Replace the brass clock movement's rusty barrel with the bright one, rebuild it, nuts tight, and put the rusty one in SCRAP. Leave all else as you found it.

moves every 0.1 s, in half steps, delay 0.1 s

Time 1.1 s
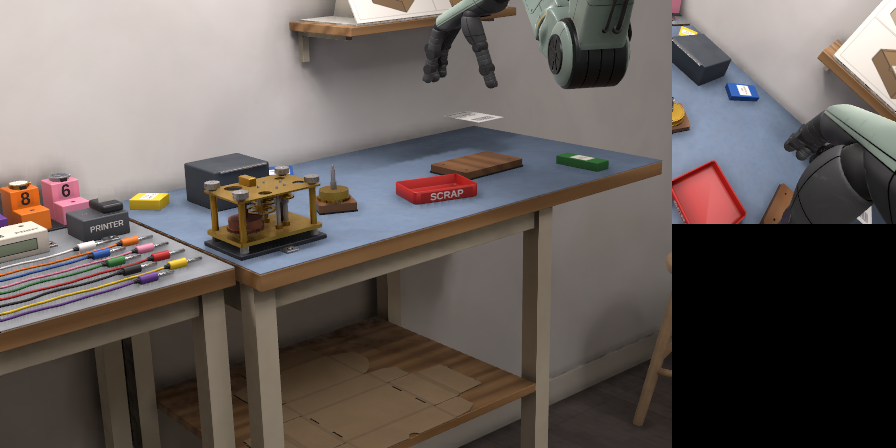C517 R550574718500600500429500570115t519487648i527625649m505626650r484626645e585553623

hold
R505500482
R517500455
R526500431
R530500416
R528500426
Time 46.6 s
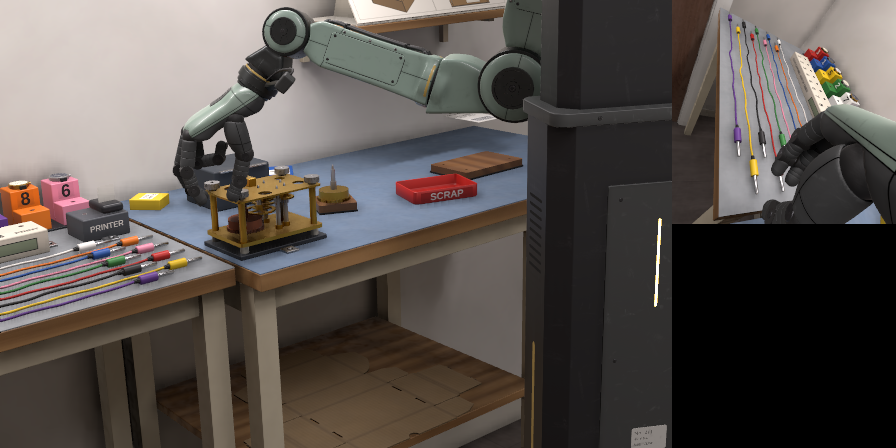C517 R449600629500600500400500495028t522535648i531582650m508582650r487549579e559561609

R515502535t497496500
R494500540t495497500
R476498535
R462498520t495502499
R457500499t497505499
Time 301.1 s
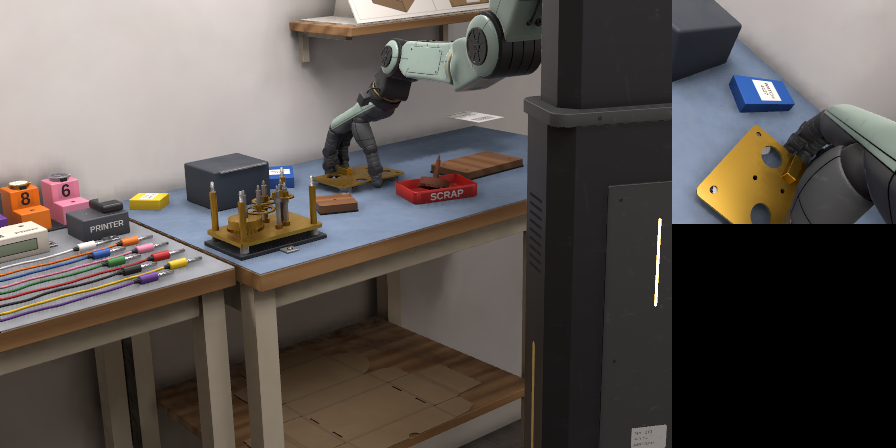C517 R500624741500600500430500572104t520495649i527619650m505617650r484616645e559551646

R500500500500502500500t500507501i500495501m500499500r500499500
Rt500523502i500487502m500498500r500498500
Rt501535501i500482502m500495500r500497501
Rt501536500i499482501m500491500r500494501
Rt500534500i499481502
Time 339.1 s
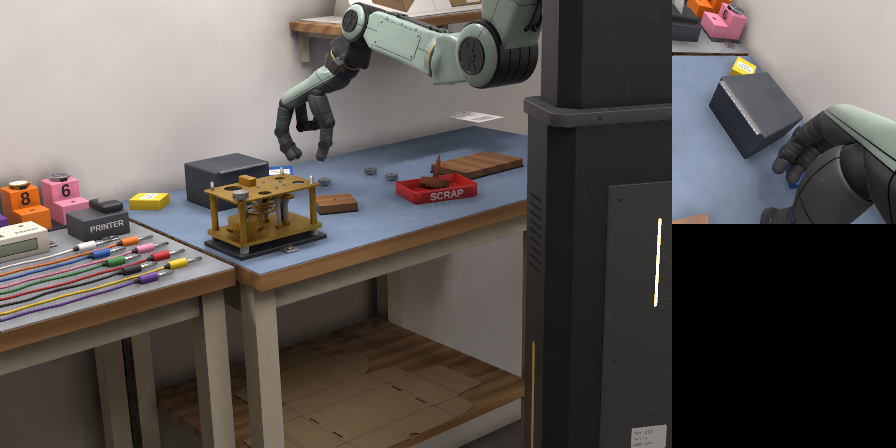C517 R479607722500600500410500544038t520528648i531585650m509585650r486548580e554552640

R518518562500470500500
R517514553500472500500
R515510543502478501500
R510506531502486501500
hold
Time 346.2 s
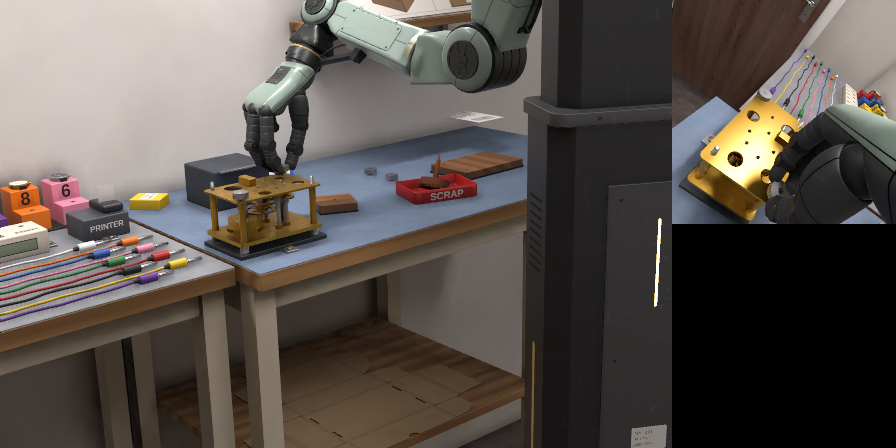C517 R470600671500600500422500437013t519539649i531572650m507571650r486552568e549554633

hold
R502500501500506500500t500521492i498488496m500490495
R502500501500536500500t500523491i498487496m500489495
R502500501500568500500t501524491
R502500501500580500500
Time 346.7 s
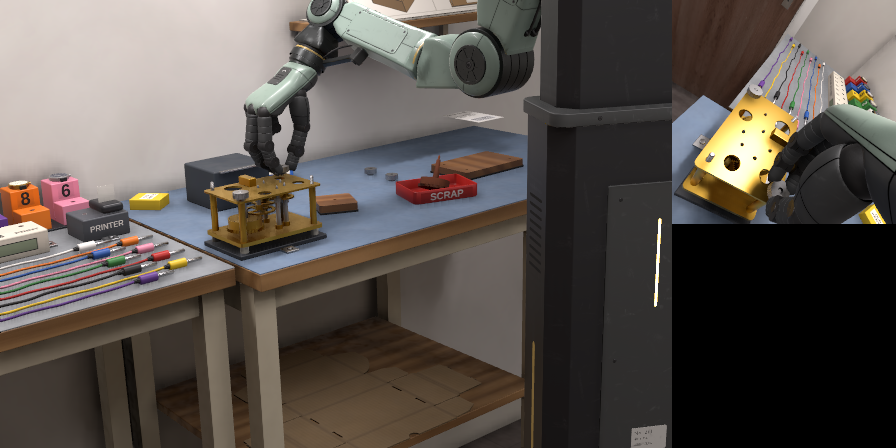C517 R470600671500600500411500453012t519540648i531572650m507571650r486552568e552555630

R502500501502574501500t500518494i498490496m500491496
R502500501502544501500t500506499i499497499m500497499
Rt500499500i500501500m500500499
R502500501500502500500m500500499
R500500500t500499500
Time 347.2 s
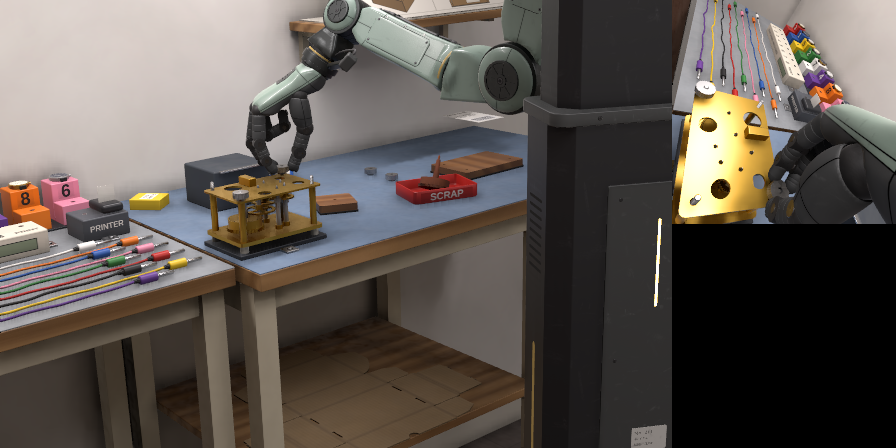C517 R470600671500600500400500495016t519538649i532573650m508572650r486552568e561560619

R491500500i499500500m499500500
R485498499t500497500i500502500m500502500
R487498499t500494499i500507499m500508500r500498503
Rt501494499i500508500m501509500r500499506
R496500498t501496499r500499506
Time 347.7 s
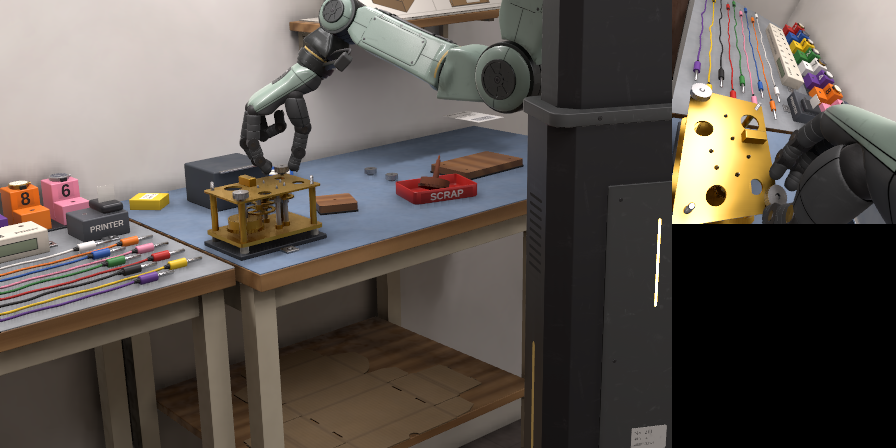C517 R468600671500600500400500495028t519530649i531578650m507578649r487551570e559559620

Rr500499506
Rr500498505
R500498500t500501500r500498505
Rt500502501
R499498502t500503501
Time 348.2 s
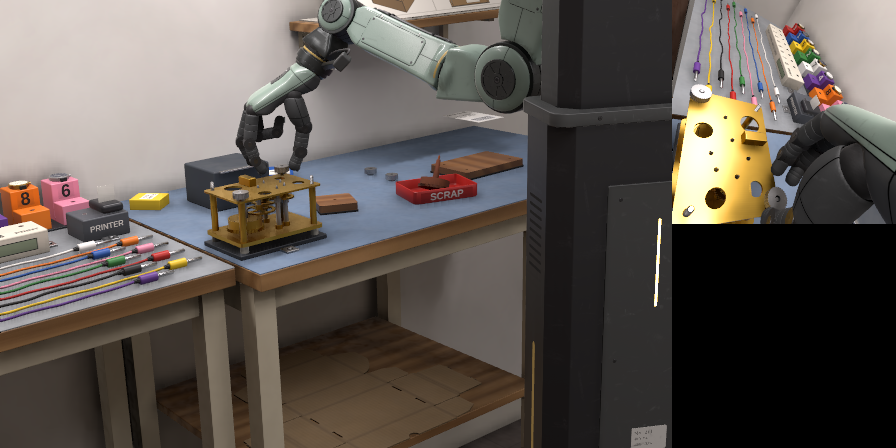C517 R467600671500600500400500495035t520528648i531582650m508582650r487548579e559559620

R501498503
Rt500503500
hold
Rt499503499
R496500491
R488500475
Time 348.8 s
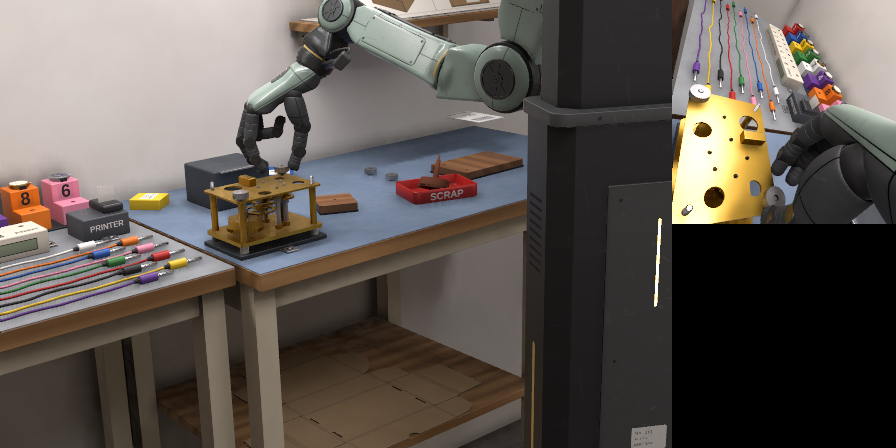C517 R468599671500600500400500495033t520529649i531582650m508582650r487548580e559559620

R476500473
R462500482t502506499
R457500499t502508499
R462502523500500500500t499510499
R481502540t497507499
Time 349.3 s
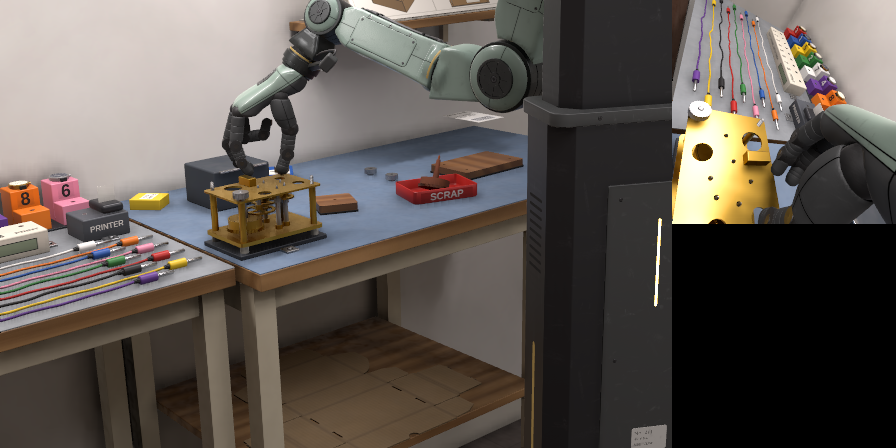C517 R461599666500600500400500495034t522528649i531582650m508582650r487548580e556559620

R505500546
R526498532t499498500
R538498514t499496501
R538500493t500495501
R531502476t501495501
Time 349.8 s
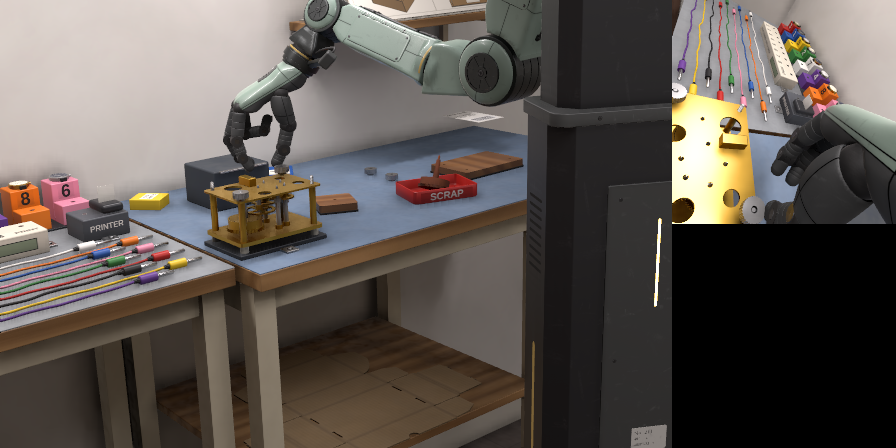C517 R463599675500600500400500495028t519534648i531582650m508582650r487548580e555558624

R515502465t503495501
R495502459
R476502464t504500500
R461502479t504503500
R460500503t502504499
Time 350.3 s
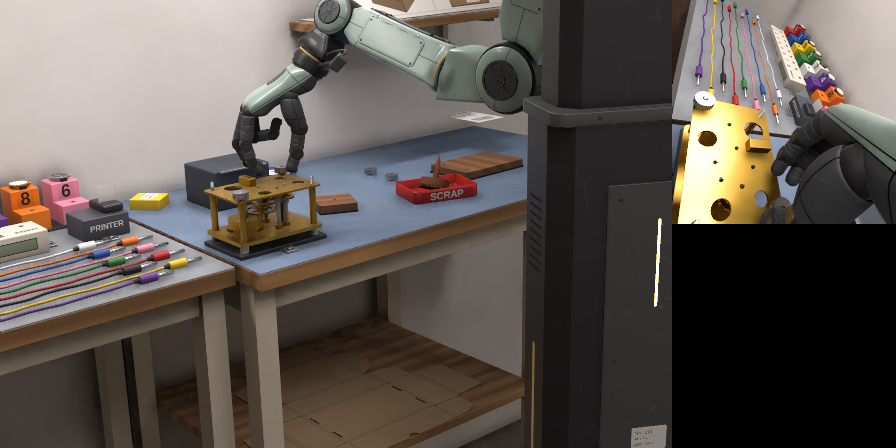C517 R465600667500600500400500495037t520526649i531582650m508582650r487548580e559559619

R466500525t500506499
R483498539t497506499
R505498546t493505499
R523500538t492500500
R540502519t493497501
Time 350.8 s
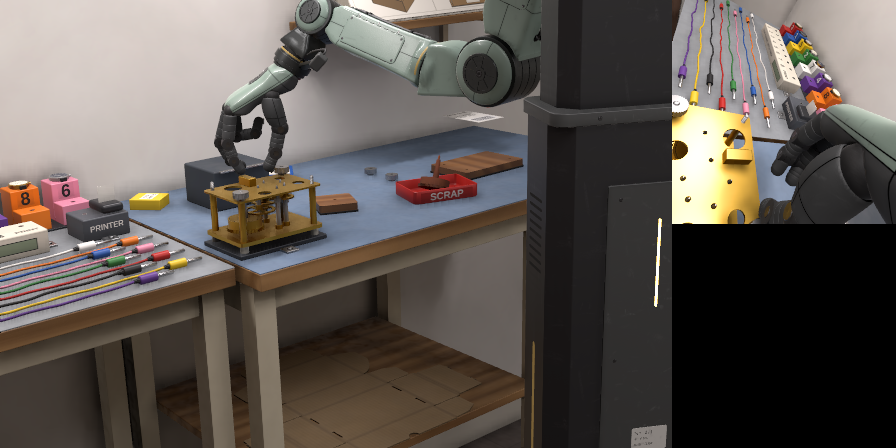C517 R459599673500600500400500495027t524536648i531582650m508582650r487548580e553557624

R543500496t495494501
R534500475t498495501
R515500465t501496501
R494502460t503497501
R474502468
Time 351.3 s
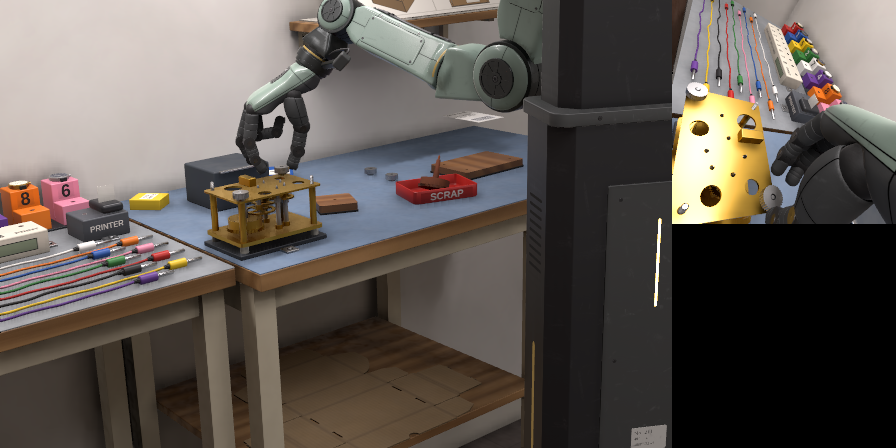C517 R467600671500600500400500495033t515529649i531582650m508582650r487548580e559559620

R461500483t505503500
R460500503t504506499
R464500524t501509498
R479498539t498509498
R501498548t493507498
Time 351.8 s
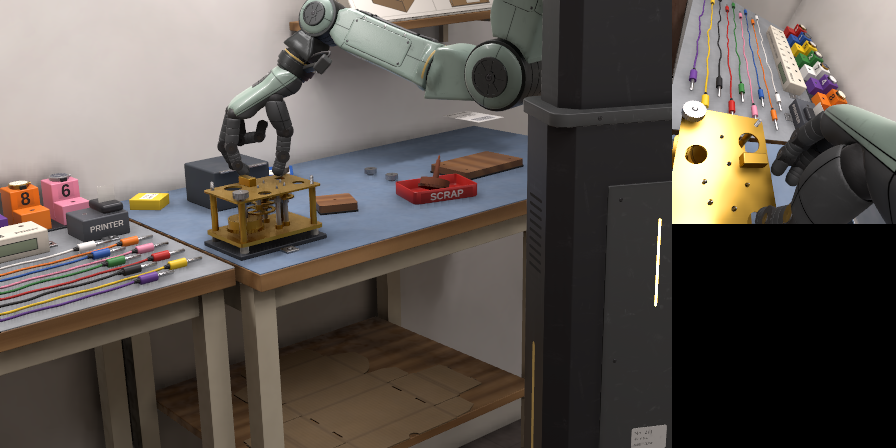C517 R460600668500600500400500495036t527527649i531582650m508582650r487548580e555558621

R523498542t491502500
R540500522t493498501
R542500498t495494501
R533500477t498494501
R520500472t501495501
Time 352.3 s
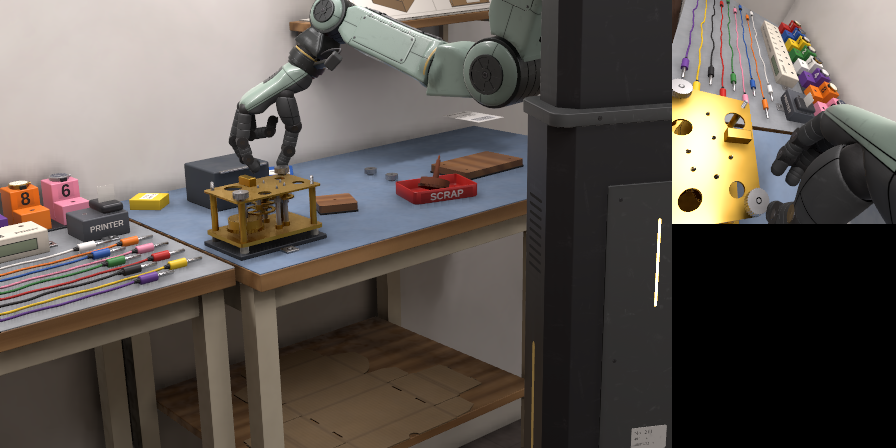C517 R465600675500600500400500495028t516535648i531582650m508582650r487548580e557558623

Rt503496501
R497500496t503499500
R497500501t502500500
Rt502501500
Rt502502500
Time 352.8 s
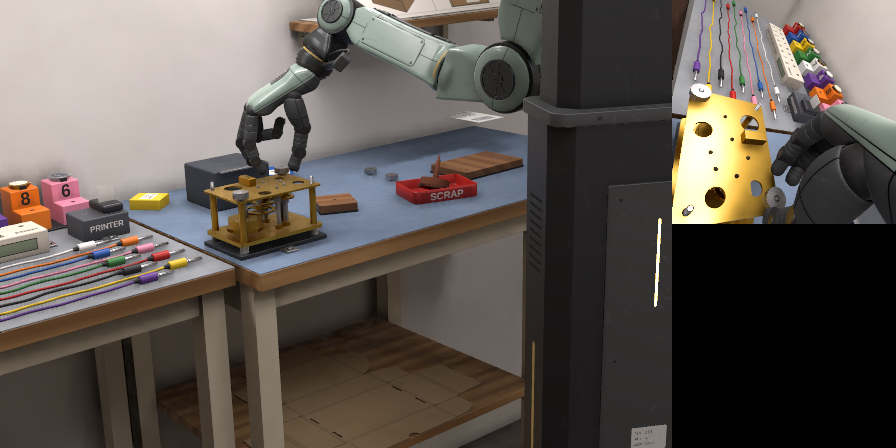C517 R468600671500600500400500495034t518529649i531582650m508582650r487548580e559559620

Rt502502500
Rt502502500
Rt502502500
Rt502503500
hold
hold
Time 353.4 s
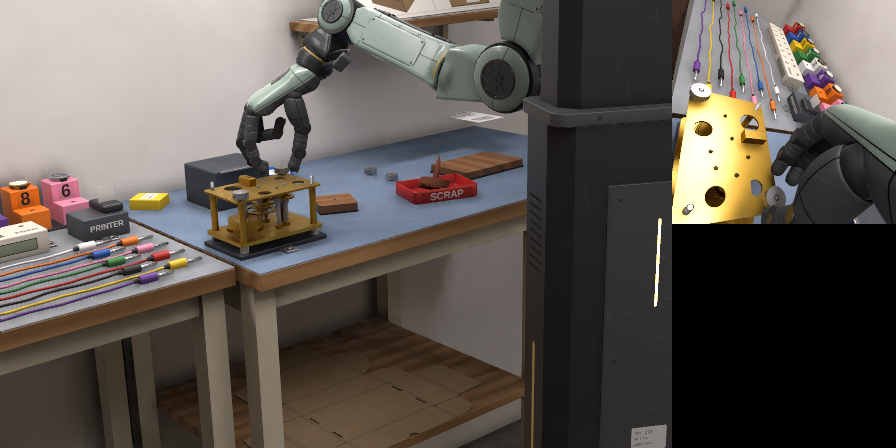C517 R468600671500600500400500495033t519530649i531582650m508582650r487548580e559559620

R491502484
R481502469
R469500474t502505499
R457500490
R461500513t500507498
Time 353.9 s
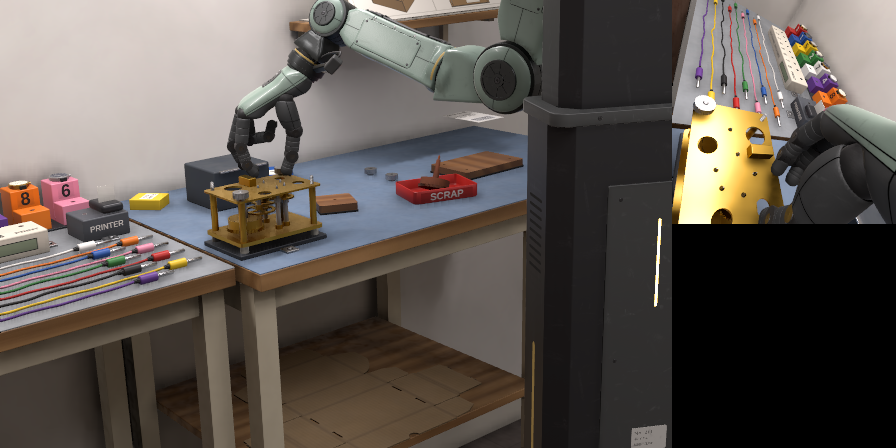C517 R463600666500600500400500495035t522528649i531582650m508582650r487548580e559559619

R475500534
R495500543t496503499
R515500540t495501500
R533500523t496499500
R540500506t497496501
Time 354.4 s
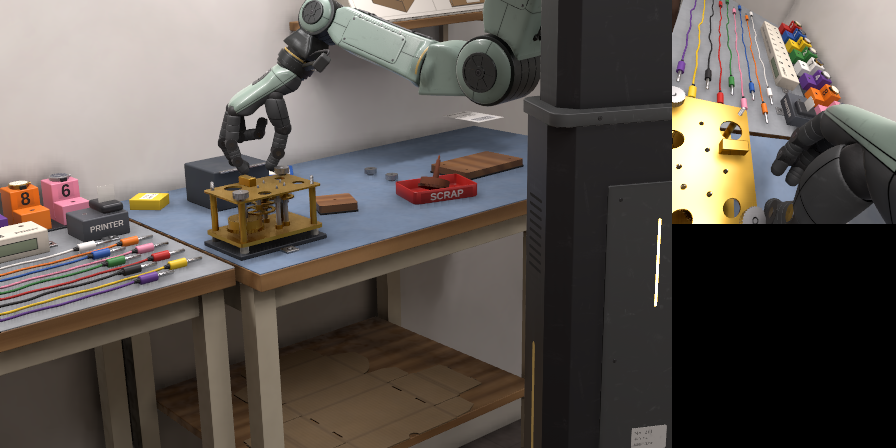C517 R461600675500600500400500495027t520536647i531582650m508582650r487548580e553557624

R535500485t500495501
R527502471t502494502
R524504477t503495501
R519502490500496500500t504499501i500498500m500499500
R510502499500468500500t502502500m500498500
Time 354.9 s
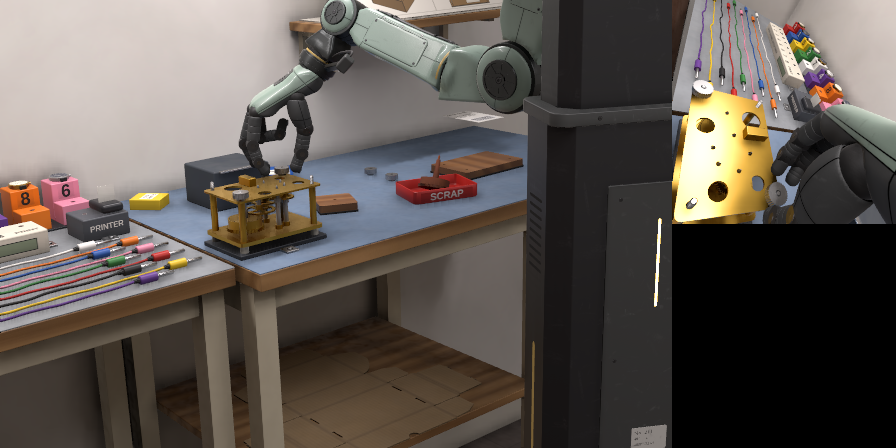C517 R469601671500600500400500494033t518530649i531582650m508582650r487548580e560560620

R501500503500438500500
R497500505498424499500
R498500504499416497500t500501500
R501500503501412498500
R500500500500410500500
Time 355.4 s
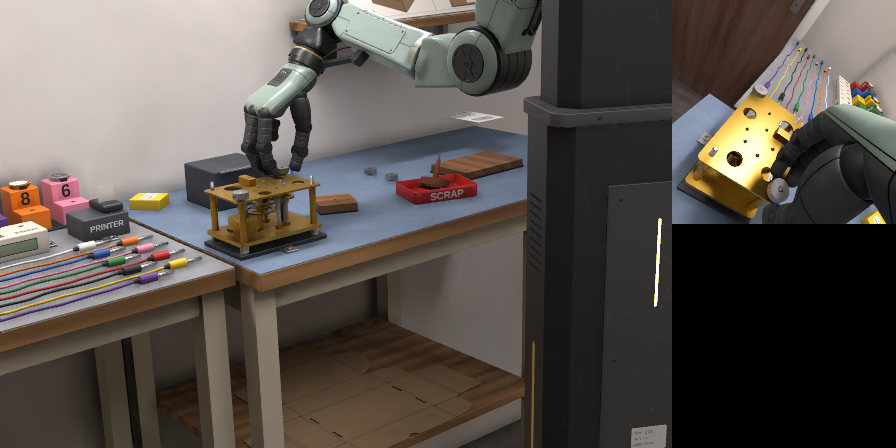C517 R470601671500600501423500436029t520532649i531580650m508580650r487548580e551555631

R498500499498418499500t500502500i500497500m500498500
R497498501498452499500t500505500i500494500m500496501
R499498502499484497500t500505500i500494500m500496501
Rt500505500i500493500m500495500
Rt500505500i499498500m500494500
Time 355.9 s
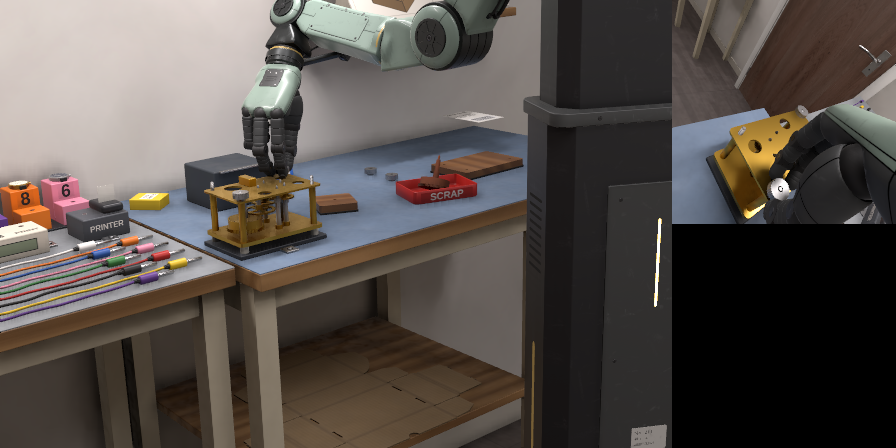C517 R469601672500600500461500408020t520537649i531576651m508576650r487548580e538546642

R502500501500500500500t500502500i499498499m500494500
Rt501506498i499494498m500497498r500500499
Rt502515495i499489497m500493496r500500497
Rt502524491i498485495m499488493r500500496
R502500501500502500500t502524491r500500496
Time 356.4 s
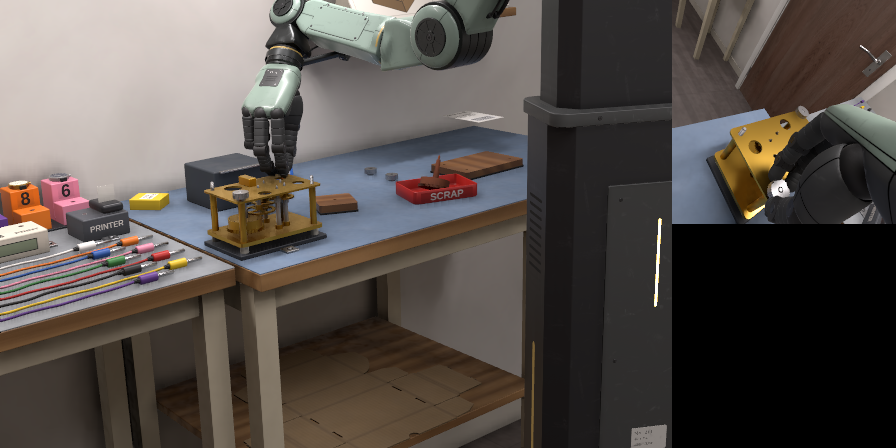C517 R470601671500600500461500408015t520539648i531573650m508573650r487548578e538546642

Rt502524491i497485495m499488494r500500496
Rm500488495r500500497
Rr500501497
R500500500500508500500r500501497
R502500501500542500500
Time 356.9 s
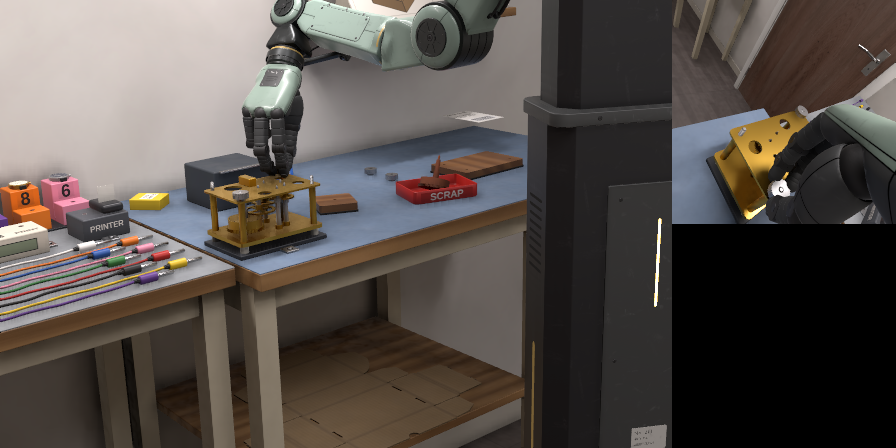C517 R470601671500600500460500409014t519540648i531572650m508573650r487549572e538546642

R502500501502574501500r500501497
R503500499502586501500
R502500501502588501500
R500500500500586500500t506523492i498487496m499486494r500502499
R499500502502582501500
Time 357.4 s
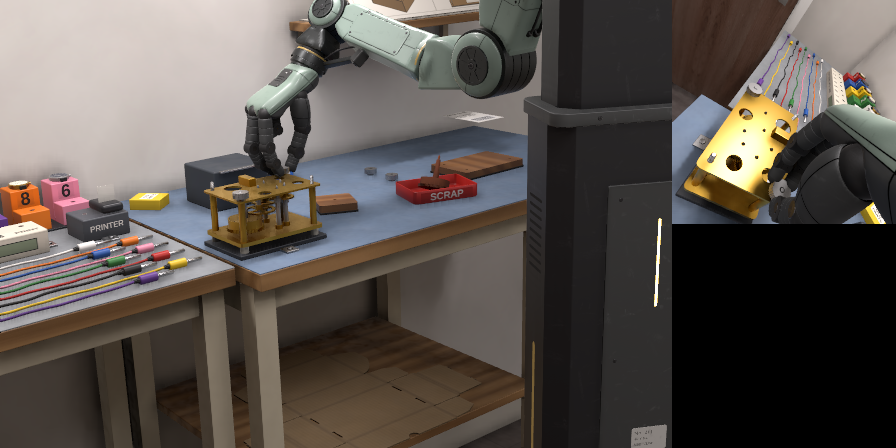C517 R470601671501600500410500457012t515541648i532570650m509574650r487550569e552556630

R501500503502576501500t509523492i497489496r500501499
R502500501502570501500
R500500500502566501500
R500500500502564501500
R502500501503562499500
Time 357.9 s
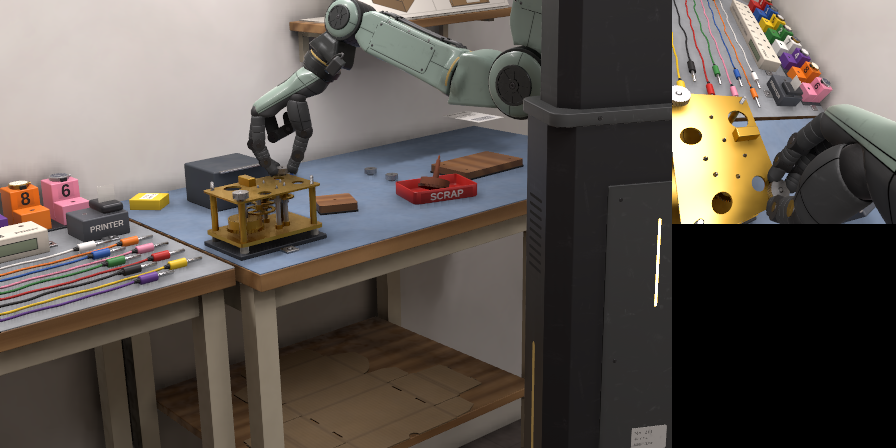C517 R470601671500600499403500524012t519540648i532571650m508572650r487552567e564561615

R500500500503546499500
R500500500500522500500i497486495m499489495
hold
hold
R500500500501524498500
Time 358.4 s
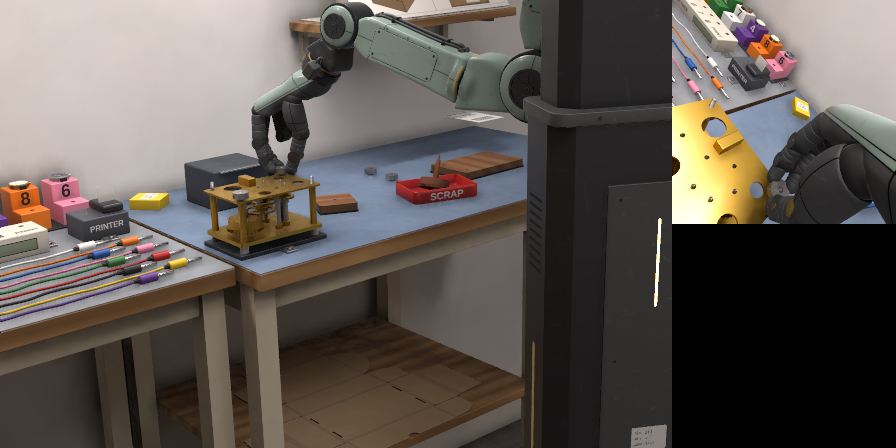C517 R470601671499600500413500550012t520540648i532571650m508572649r487552567e567562611

R500500500501550498500
R500500500500560500500
R500500500500560500500
R500500500501546498500
R500498500501522498500
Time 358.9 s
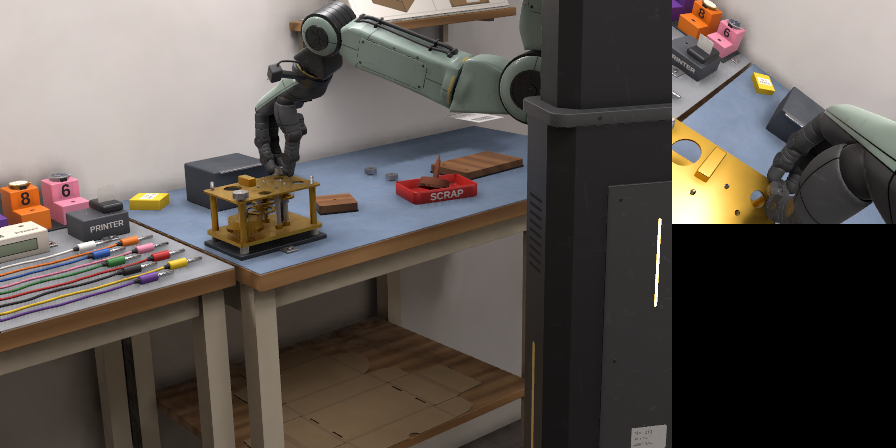C517 R470601671499600500444500583012t520540648i532571650m508571649r487552567e566562609

R500498500500506500500
hold
hold
R500500500500528500500
R500500500500556500500
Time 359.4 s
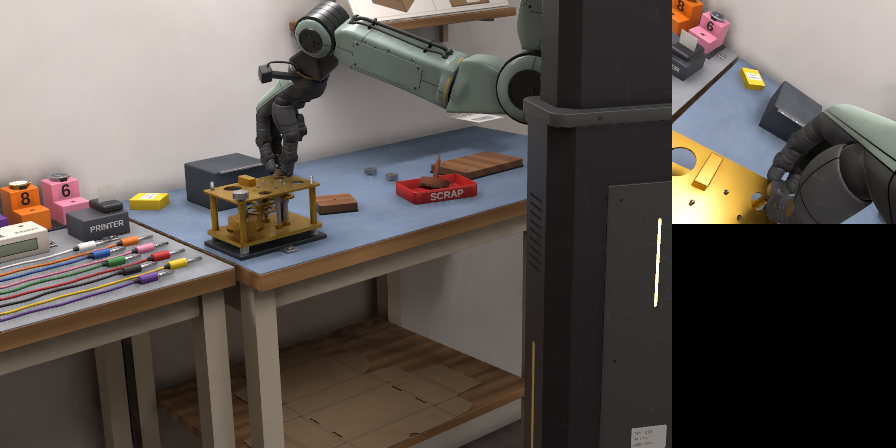C517 R470601671499600500452500588012t520540648i532571650m508571649r487552567e565561609

R500500500501566498500
R500500500499572497500
R500498500498566499500
R500498500500536500500
R502498501501510498500
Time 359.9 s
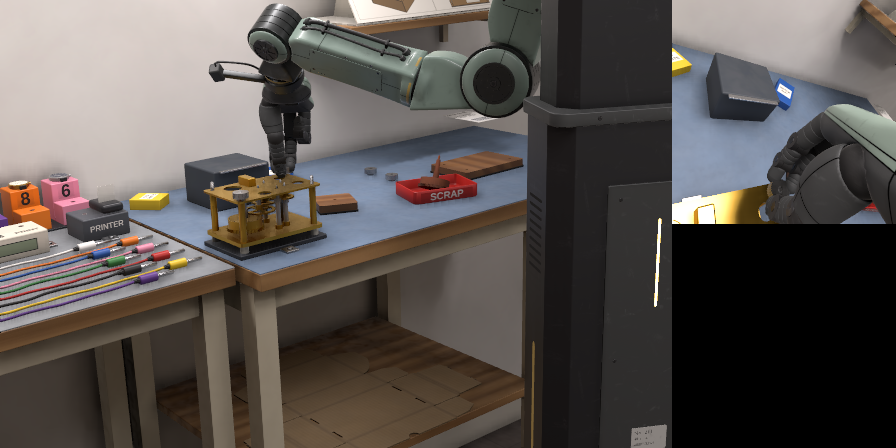C517 R470601670499600500510500599012t519540648i532571650m508571649r487552567e552559612

R502498501
hold
R502500501500510500500
R499500502500542500500
R499500502498568499500
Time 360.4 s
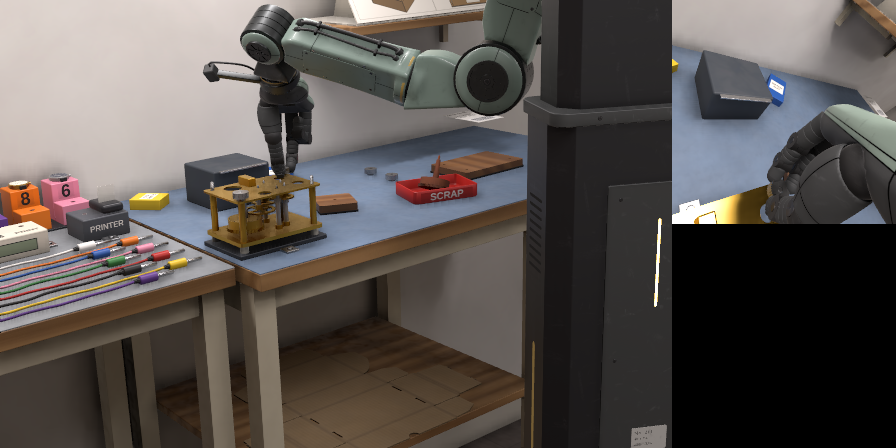C517 R470601670500600501519500598012t520540648i532571650m508571649r487552567e550558612

R499498502498552499500
hold
R502498501500502500500
hold
Rt505520493i497489496m500492497
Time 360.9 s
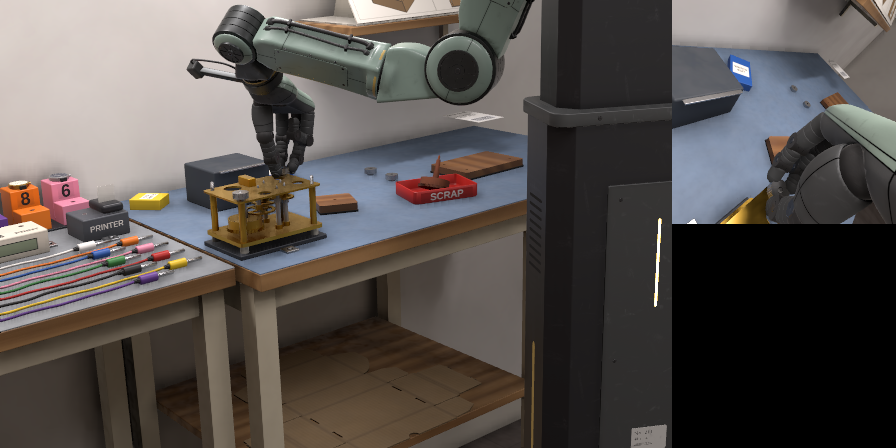C517 R469601671500600500547500588012t519540648i532571650m507571649r487552567e540555615

Rt501508498i499496499m500497499
Rt499500500i500501500m500501500
Rt500499500
Ri500501500
Rt500500499m500501500
R500500500500496500500t500499500i500502500m500503500
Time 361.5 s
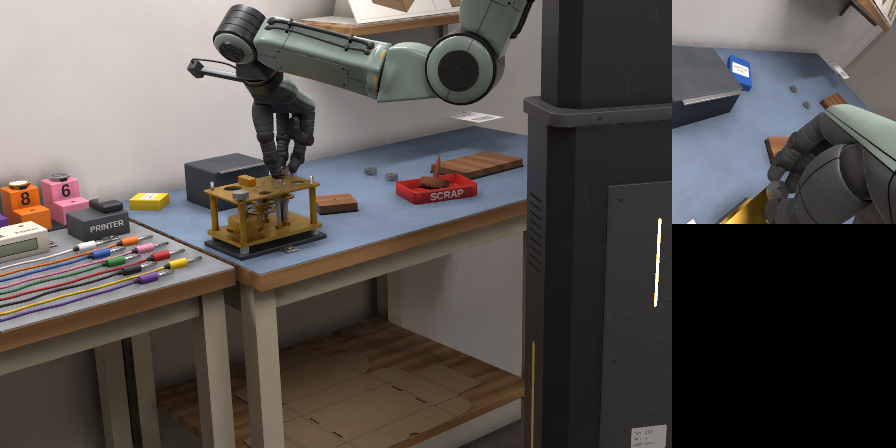C517 R470601671500600500547500588016t519537649i532573651m507573649r487552567e540555615

R500500500500466500500t500495500i500508500m500508500r500499503
R501500498500432500500t500493500i499508499m500508500r500498507
R505500498500420500500t500496500r500497508
R503500499499420502500i499501500m501501500r500498507
R500500500499424502500r500499505
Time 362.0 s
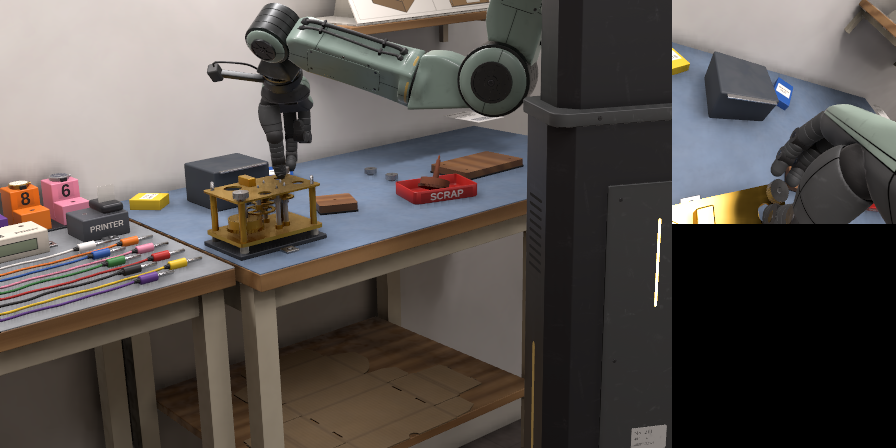C517 R470601671501600500500500600031t519531648i531581650m508581650r487549575e551559612

R500502500502428501500t501501500
R502502501501432503500r500500502
R504500502499436502500
R504500502499438502500
R502500501501440503500
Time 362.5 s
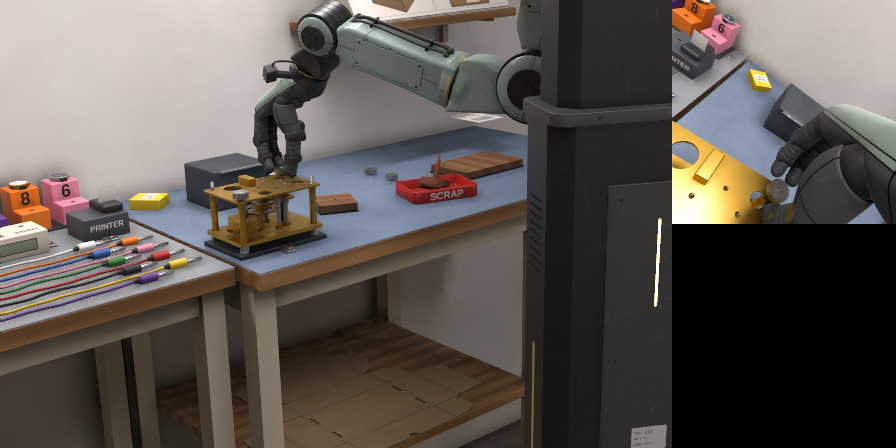C517 R470601671501600500439501579029t520532648i531580650m508581649r487548579e565561610

R500500500501442503500
R500500500500442500500
R502500501500440500500
R502500501500438500500
R501500503500438500500
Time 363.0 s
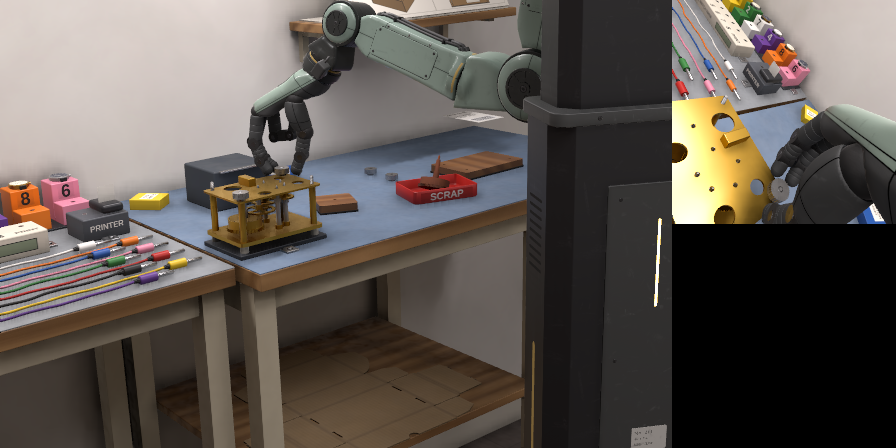C517 R470601671500600501406500533029t520532648i531580650m509581649r487548579e566561612

R499500502498436499500
R499500502498432499500
R499500502498428499500
R499500502498422499500
R499500502500418500500
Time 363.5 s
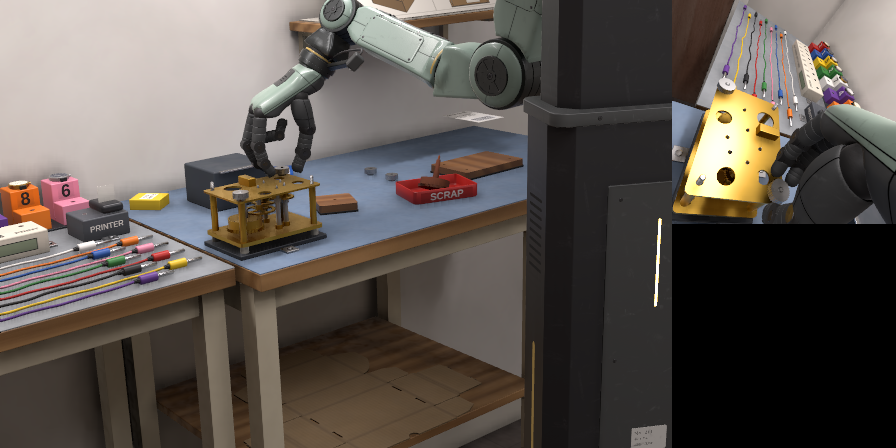C517 R470601671500600500405500469029t520532648i531580650m509581649r487548579e558559623

R501500503500414500500
R499500502499426497500t500502500i500496499m500498500
R500500500499458497500t500504500i500494500m500496500
Rm500496500
Rt500504500i500495500m500496500
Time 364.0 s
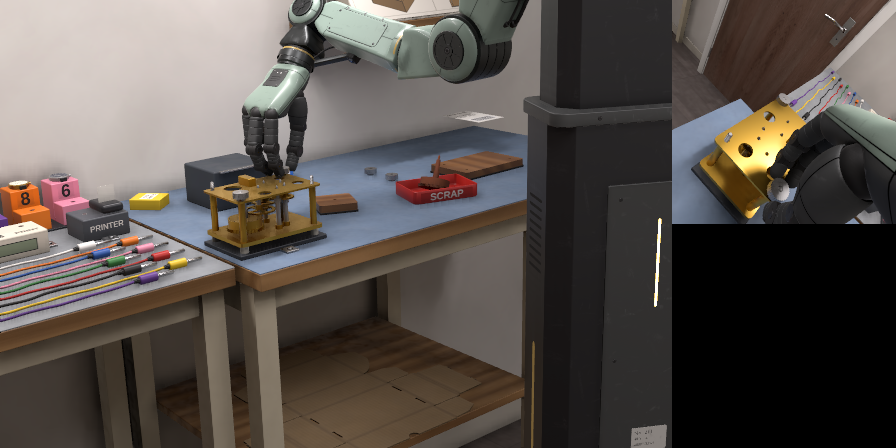C517 R470601672500600500439500421023t520535648i531576650m508578649r487548579e544551637

R500498500t500503500i500499499m500496500
Rt500503500m500496500
Rt500504500i500501500m500501500
hold
Rt500505498i499498499m499496498
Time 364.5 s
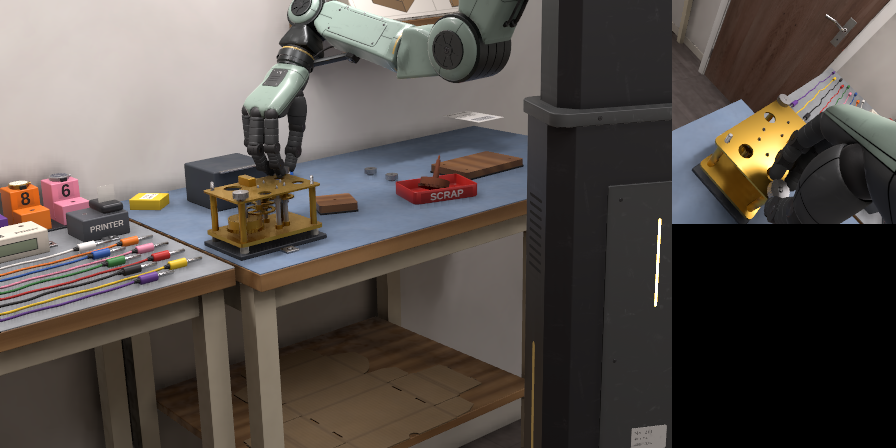C517 R470601671500600500439500421017t520539649i531575650m509575650r487548579e544551637

Rt501513496i498493498m499491497r500500497
Rr500500496
Rt501515495i499492497m500492497
Ri499492498m500493498r500500497
Rr500500497
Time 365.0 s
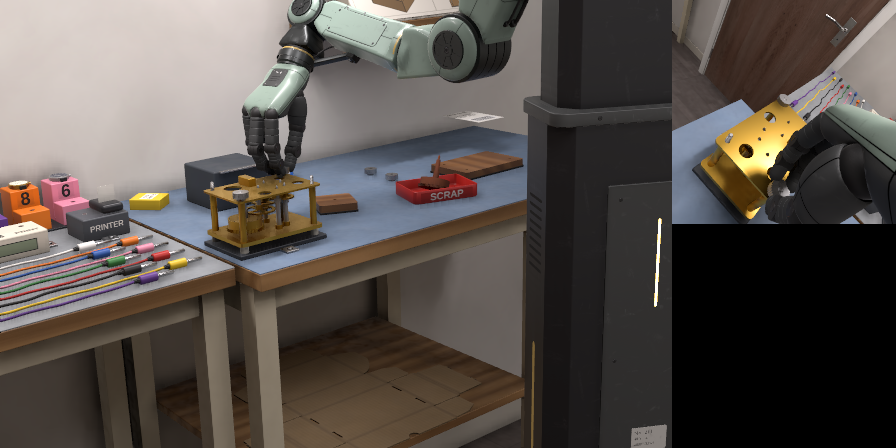C517 R470601671500600500439500421013t520541648i531573649m508573649r487548576e544551637

Rr500500497
R500500500500514500500r500501497
R500500500500548500500r500501497
R501500498500578500500
R501500498500586500500t501517495i498491497m500492497r500501497
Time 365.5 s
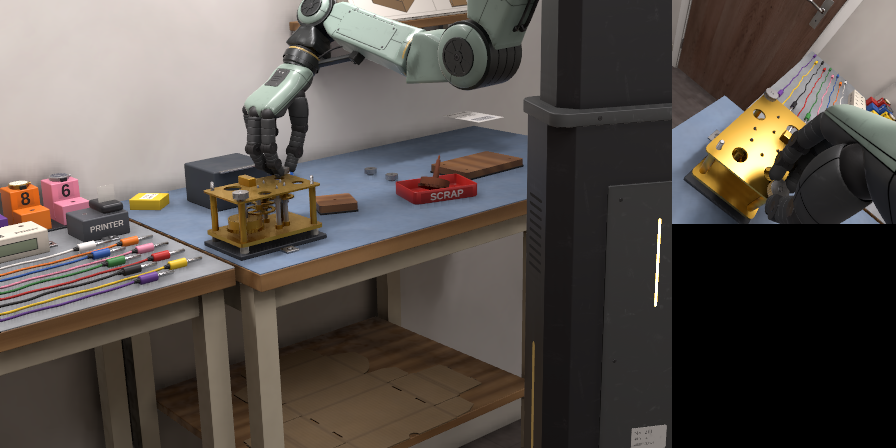C517 R470601671500600500421500438013t520541648i531573650m508572649r487549571e548553634

R501500498502582501500t501520493i498490496m500491496
R501500498502576501500t502522492i498489496m499489495r500501498
R500500500502570501500r500502499
R500500500502546501500
R502498501502518501500m500490496
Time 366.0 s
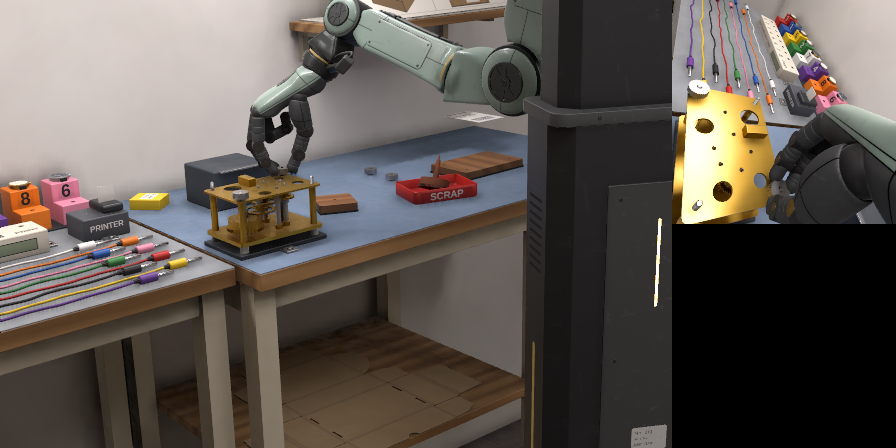C517 R470601671500600500400500506012t519541648i531573649m507572649r487551568e562560618

R501500503t503520493i498491497m500491496
Rt503522492i498489496m500489495
R501498503500502500500
R499500502500522500500
R500500500500546500500
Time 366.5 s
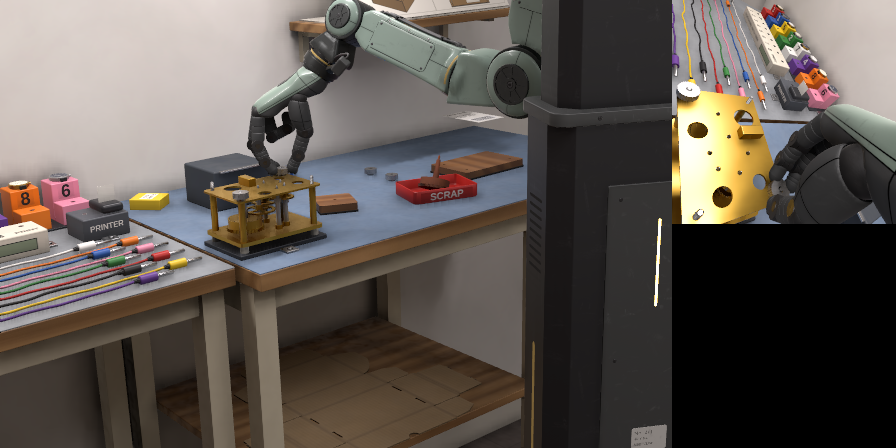C517 R470601671500600500401500513012t519541648i531573649m508572649r487552568e563561616

R500498500500558500500
R500500500500560500500t503519494i498491498m499491497
R501500503500548500500t503515495i498493498m500493497
R501498503t504515495
R501500503500506500500t505518494i498492497m500491496
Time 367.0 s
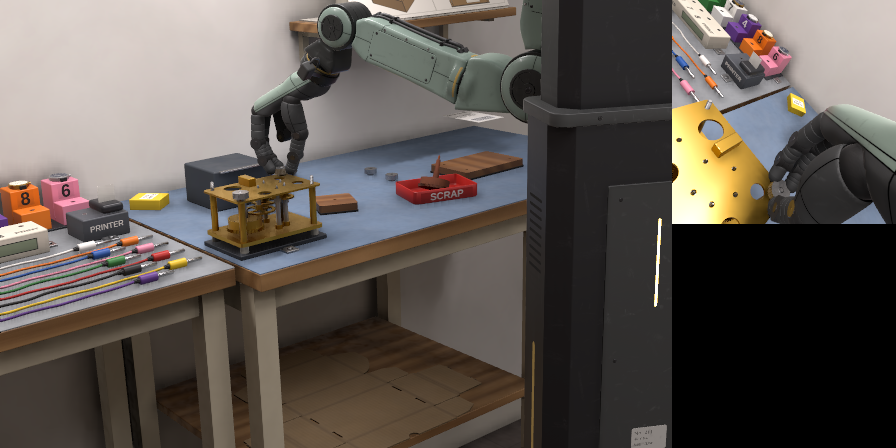C517 R470601671500600500417500556013t517540648i531572650m508573650r487552568e567562610

Rt506521493i498491497m499489496
Rt507523492i498490496m499489495
R503500504500514500500
R501500503500538500500t507523492
R502500501501554498500
